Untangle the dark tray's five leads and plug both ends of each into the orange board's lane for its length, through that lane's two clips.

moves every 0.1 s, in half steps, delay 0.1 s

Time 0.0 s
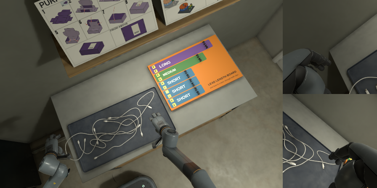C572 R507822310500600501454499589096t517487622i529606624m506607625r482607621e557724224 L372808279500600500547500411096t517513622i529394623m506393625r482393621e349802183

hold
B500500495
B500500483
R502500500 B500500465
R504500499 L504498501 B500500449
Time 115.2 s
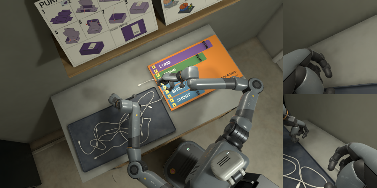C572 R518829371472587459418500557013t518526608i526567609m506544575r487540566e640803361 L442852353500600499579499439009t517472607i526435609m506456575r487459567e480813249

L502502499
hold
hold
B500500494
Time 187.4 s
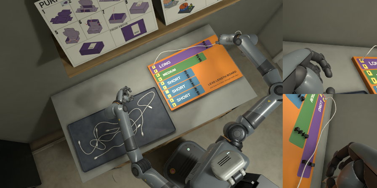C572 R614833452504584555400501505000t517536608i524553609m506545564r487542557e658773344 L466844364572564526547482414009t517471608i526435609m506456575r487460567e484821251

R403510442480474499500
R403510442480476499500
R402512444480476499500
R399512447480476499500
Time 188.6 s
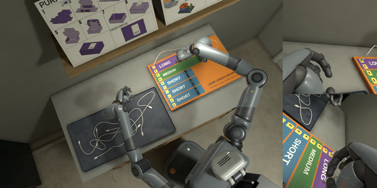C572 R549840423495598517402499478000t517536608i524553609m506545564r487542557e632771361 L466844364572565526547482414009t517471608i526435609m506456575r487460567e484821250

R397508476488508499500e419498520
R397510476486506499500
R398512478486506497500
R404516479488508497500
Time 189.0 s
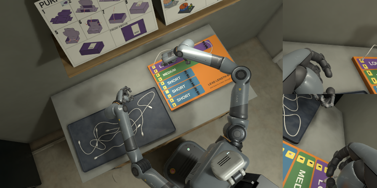C572 R523843417498600505401499484000t517536608i524553609m506545564r486542557e614770366 L466844364572565526547482414009t517471608i526435609m506456575r487460567e484821250

R422522483492506500500
R445532491494504501500
R466540498
R481546504e467522500
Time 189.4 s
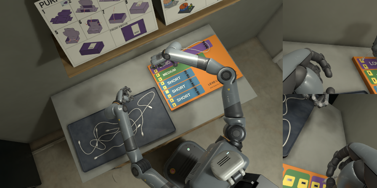C572 R507849414499600499401499488000t517536608i524553609m506545564r487542557e598775367 L466844364572564526547482414009t517471608i526435609m506456575r487460567e484821250

R486548505e477526501
R489544504e487534503
R493530503e496526501
hold
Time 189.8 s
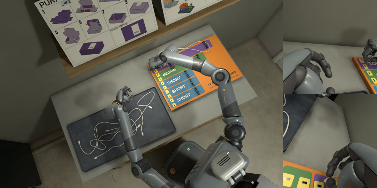C572 R504859415499600499401499488000t517536608i524553609m506545564r486542557e592782368 L466844364572564526547482414009t517471608i526435609m506456575r487460567e484821250

hold
hold
R502502499503494505500
R504506499505488512500
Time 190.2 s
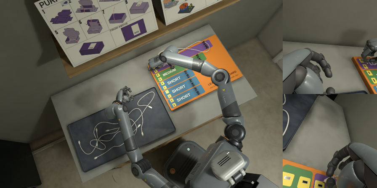C572 R504859416499600499401499488000t517536608i524553609m506545564r487542557e592783368 L466844364572564526547482414009t517471608i526435609m506456575r487460567e484821250

R508508500508484516500
R509508498510484519500
R507508497508486516500
R504506499505490512500e522522503
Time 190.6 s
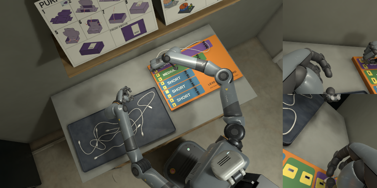C572 R505861415486599505404488476000t517536608i524553609m506545564r487542557e597786369 L466844364572564526547482414009t517471608i526435609m506456575r487460567e484821250

R502506499
R502508499500498500500
R500508500500498500500
R500508500
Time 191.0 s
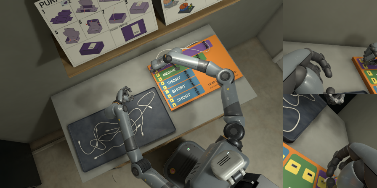C572 R506863415483598506405485473000t517536608i524553609m506545564r487542557e600789369 L466844364572564526547482414009t517471608i526435609m506456575r487460567e484821250

R500506502
hold
R500506500
R501506496
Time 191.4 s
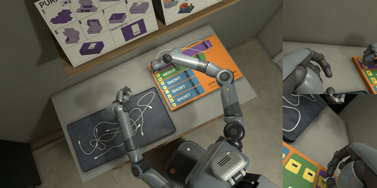C572 R505863415482598506405485472000t517537608i524553609m506545564r487542557e599790369 L466844364572564526547482414009t517471608i526435609m506456575r487460567e484821250

hold
R500506500
R500504502
hold
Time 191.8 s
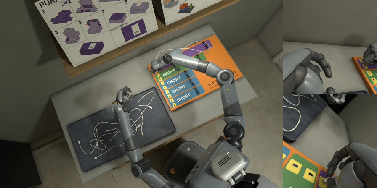C572 R506863415482598507405485472000t517537608i524553609m506545564r487542557e600789369 L466844364572564526547482414009t517471608i526435609m506456575r487460567e484821250

hold
R500502500
R500498500
hold
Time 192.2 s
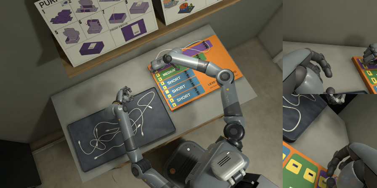C572 R506863415482598506405485472000t517537608i524553609m506545564r487542557e600789369 L466844364572564526547482414009t517471608i526435609m506456575r487460567e484821250

hold
hold
R502504499
R503510497
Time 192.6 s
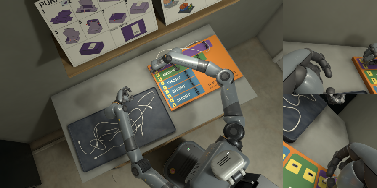C572 R505863415482598506405485472000t517537608i524553609m506545564r486542557e600789369 L466844364572564526547482414009t517471608i526435609m506456575r487460567e484821250

R505512495
hold
R501510502
R499510506
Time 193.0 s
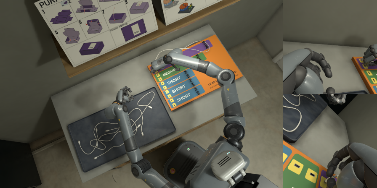C572 R506864415482598507405484472000t516537607i524553609m506545564r487542557e601789370 L466844364572564526547482414009t517471608i526435609m506456575r487460567e484821250

R501510502
R502510500
hold
hold
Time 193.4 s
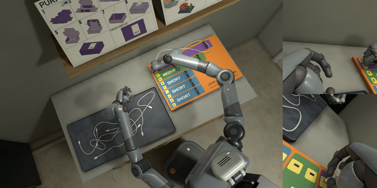C572 R506864415482598507405485472000t516537607i524553609m506545564r487542557e600790370 L466844364572564526547482414009t517471608i526435609m506456575r487460567e484821250

hold
hold
R502508500
hold
hold
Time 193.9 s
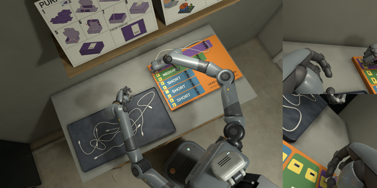C572 R506864415482598507405485472000t516537607i524553609m506545564r487542557e600790370 L466844364572564526547482414009t517471608i526435609m506456575r487460567e484821250

hold
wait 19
R502512500t505518490i499483488
R502516500t505519489
R504522501i499482487
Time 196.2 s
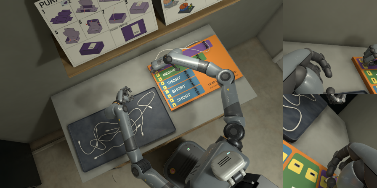C572 R506864415482598507405484472000t516537607i524553609m506545564r487542557e600790370 L466844364572564526547482414009t517471608i526435609m506456575r487460567e484821250

R504524501
hold
hold
hold
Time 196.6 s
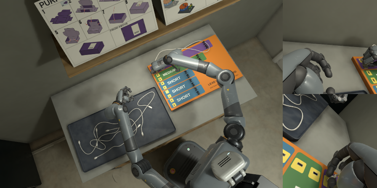C572 R506866414482598506405484472000t515537606i524553609m506545563r487542557e600791370 L466844364572564526547483414009t517471608i526435609m506456575r487460567e484821250

hold
hold
hold
hold
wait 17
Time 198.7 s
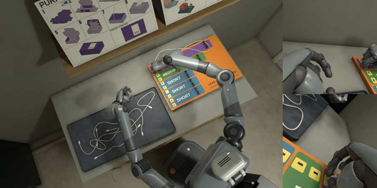C572 R506866414482598506405484472000t515538606i524553610m506545563r487542557e600791370 L466844364572564526547483414009t517471608i526435609m506456575r487460567e484821250

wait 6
R503516503t506522487i498479483r500501500
R503522503t507525484i498476479
R505526503t507526483
R505530503i498475478
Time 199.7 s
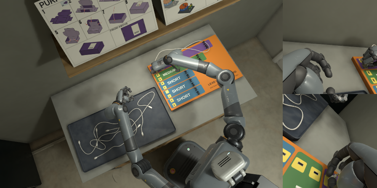C572 R506866414482598507405484472000t515538606i524553610m506545563r486543557e600791370 L466844364572564526547483414009t517471608i526435609m506456575r487460567e484821250

hold
R505530503
hold
hold
R505536503
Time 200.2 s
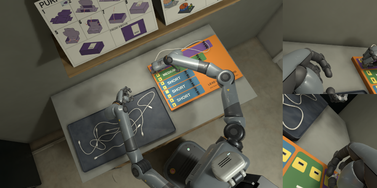C572 R506866414481598507405484472000t515538606i525554610m506545563r486543557e601791370 L466844363572564526547483414009t517471608i526435609m506456575r487460567e484821250

R505540503
R494526499t508521489i499485488
Rt508520490i499487490 L495504503
R492522498 L492504500
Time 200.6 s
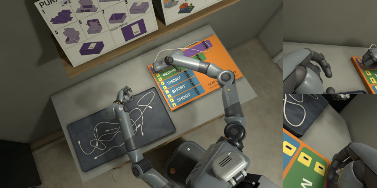C572 R508868415482598507405484473000t514546602i524541602m506546562r486543557e601792370 L467843364572565526547483414009t517471608i526435609m506456575r487460567e484821251

Rt509521488i499487488
R492522498t508519488i499488489
R494512499t508517490i499489491
R498500500t507515491i499491492 L495506505
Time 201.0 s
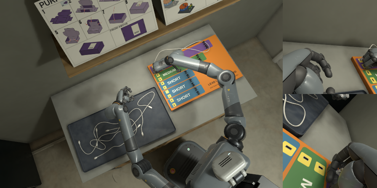C572 R508868415482598507405484473000t513546604i523540603m506546563r486543557e601792370 L466843363572565526547483414009t517471608i526435609m506456575r487460567e484821250

R498498500t507514492i499492493
R498500500t507514493
R498500500t507513493i499492493 L502500500
R498500500
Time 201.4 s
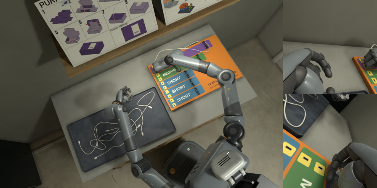C572 R508868415483598506405485472000t513546604i523541604m506546563r486543557e602792370 L465844364572564526547482414009t517471608i526435609m506456575r487460567e484821250

Rt507511494i500493494
R501496496500500500500t507509496i500495496 L501500502
R505494495t506508497i500496497e504484499
R508492494t506507497i500496497e511486498
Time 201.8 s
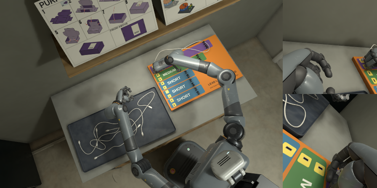C572 R509868415483598506405485472000t513547605i524542604m506545563r486543557e602791370 L466844364572564526547482414009t517471608i526435609m506456575r487460567e484821250

R508490492i500496497e512492501
R506492491t506506497i500497497
hold
Ri500497498
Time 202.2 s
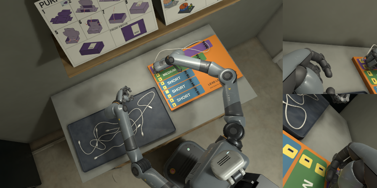C572 R510867414483598506405485473000t513547605i524543605m506545565r486543557e604789370 L466844364572564526547482414009t517471608i526435609m506456575r487460567e484821251

Rt506505498
R501496494t505505498i500497498 L499498496
hold
L501498496
hold
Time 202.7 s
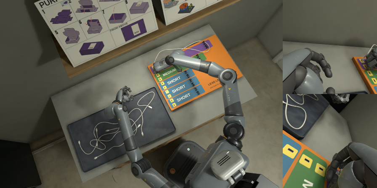C572 R510867414483598506405485473000t513547606i524543605m506545565r486543557e604789370 L466844364572564526547482414009t517471608i526435609m506456575r487460567e484821251

hold
R500498498500500500500
hold
hold
hold
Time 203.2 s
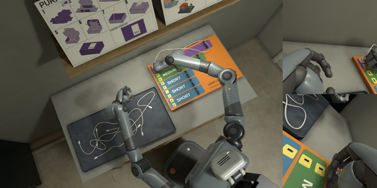C572 R510867414483598505405486473000t513547606i524543605m506545564r486543557e603789370 L466844364572564526547482414009t517471608i526435609m506456575r487460567e484821250

hold
R502492500
R501486502
R500480500
R500476500
R500478500t505504498i500498498
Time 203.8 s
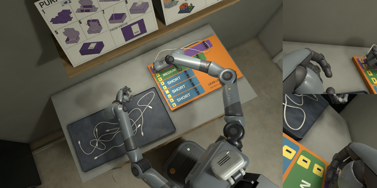C572 R510865414483598505405485473000t513547606i524543605m506545564r486543557e603789370 L466844364572564526547482414009t517471608i526435609m506456575r487460567e484821250

R500484498
R500490500t505505498i500497498
R500494500
hold
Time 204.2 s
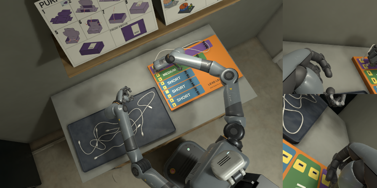C572 R510861414483598506405485473000t513547606i524543605m506545564r486543557e604787370 L466844364572564526547482414009t517471608i526435609m506456575r487460567e484821250

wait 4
R502496500
hold
hold
hold
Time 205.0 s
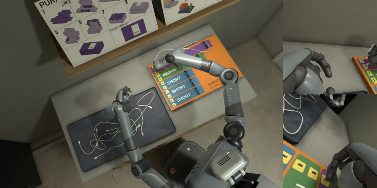C572 R510861414483598506405485473000t513547606i524544606m506545564r486543557e605787370 L466844364572564526547482414009t517471608i526435609m506456575r487460567e484821250

R500498498t505503498i500499498m500500501r500499500
Rt504495500i501507501m500499505r500498504
Rt504485502i502517503m500498508r500499505
Rt503482503i502519504m500500506r500498507
Rt504480504m500501506r500499507
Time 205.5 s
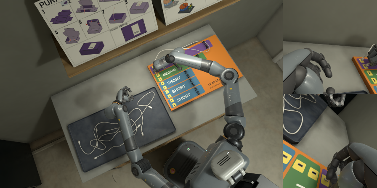C572 R510861414483598506405485473000t513546606i524546605m506544566r487542559e605787370 L466844364572564526547482414009t517471608i526435609m506456575r487460567e484821250

Rt503486500i501507501m500500505
Rt502494499
Rt500501499
Rt499504500
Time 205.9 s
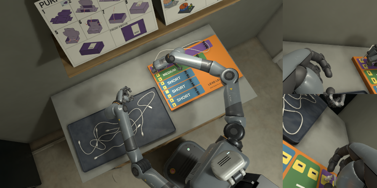C572 R510861414483598506405485473012t518525608i525564609m506544575r487540567e605787370 L466844364572564526547482414009t517471608i526435609m506456575r487460567e484821250

hold
hold
R495500497497506493500
R489500495495514486500
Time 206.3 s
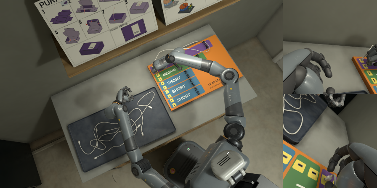C572 R510861414483598506405485473009t517529608i525564609m506543575r487541567e605787370 L466844364572564526547482414009t517471608i526435609m506456575r487460567e484821250

R485500494492518484500
R483500494492518482500
R488502497495512486500
R492506500497506493500
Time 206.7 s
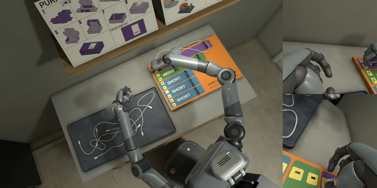C572 R507861413495600501401495485009t517529608i525564609m506543575r487541567e599785369 L466844364572564526547482414009t517471608i526435609m506456575r487460567e484821250

R494510507499504498500
R494512509
R497508505
hold
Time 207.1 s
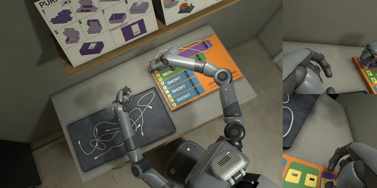C572 R506863414498600500401498488008t517529608i525564609m506543575r487541567e596786369 L466844364572564526547482414009t517471608i526435609m506456575r487460567e484821250

hold
hold
hold
R499502504
R496506507
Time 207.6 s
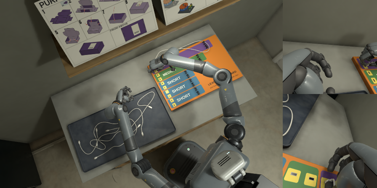C572 R506863414498600500401498488008t517529608i525564609m506543575r487541567e596786369 L466844364572564526547482414009t517471608i526435609m506456575r487460567e484821250

hold
hold
hold
hold
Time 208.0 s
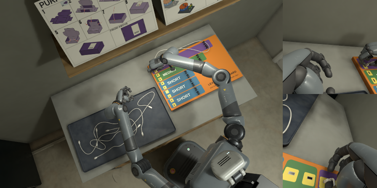C572 R505864415498600500401498488008t517529608i525564609m506543575r487540567e594787369 L466844364572564526547482414009t517471608i526435609m506456575r487460567e484821250

hold
R501502502
R501504502t500501500i500497500
Rt500503500i499495500
hold
Rt500503500i499495500
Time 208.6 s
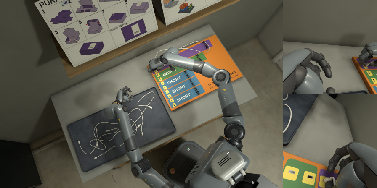C572 R505864416498600500401498488006t517530608i525561609m506543575r487540567e594787369 L466844364572564526547482414009t517471608i526435609m506456575r487460567e484821250

Ri499495500
Rt500503500i499495500
Rt500504500i499495500
Rt500499499i499495499
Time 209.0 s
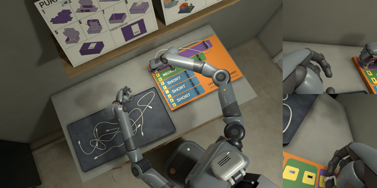C572 R505864416498600500401498488001t517532608i525555609m506543575r487540567e594787369 L466844364572564526547482414009t517471608i526435609m506456575r487460567e484821250

Ri499495499
Rt501503498i500497498m500500499
Rt502511496i500492495m500500497r500500498
Rt503518492i499487490r500500497
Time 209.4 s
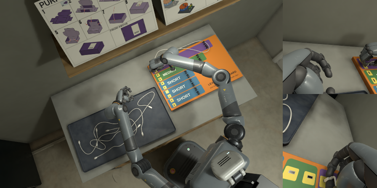C572 R505864416498600500401498488000t517532608i524551609m506543575r487540567e594787369 L466844364572564526547482414009t517471608i526435609m506456575r487460567e484821250

Rt503518491i499485489m500500497
Rm500500497r500500497
Rm500500497r500500497
Rm500500497
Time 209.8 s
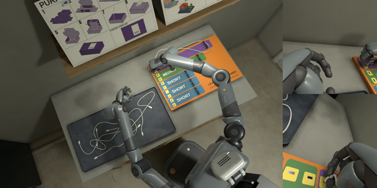C572 R505864415498600500401498488000t517535607i524552609m506543571r487541564e594787369 L466844364572564526547482414009t517471608i526435609m506456575r487460567e484821250

Rt503517491m500500497r500500497
hold
R501502504i499484488m500500497r500500497
R501502506
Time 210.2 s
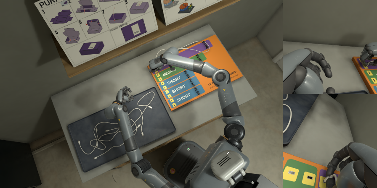C572 R505864415498600500401498488000t517535607i524552609m506544568r487541561e594787369 L466844364572564526547482414009t517471608i526435609m506456575r487460567e484821250

Rm500500497r500501498
hold
hold
R503508505t504519490i499482487m500501499r500501498
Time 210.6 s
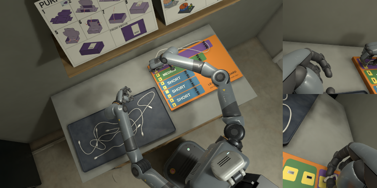C572 R505864416498600500401498488000t517535607i524552609m506544564r487542558e593788369 L466844364572564526547482414009t517471608i526435609m506456575r487460567e484821250

R503514503i499482486e492498500
R505518503t504520489e494502501
R505520503
R505520503499500498500
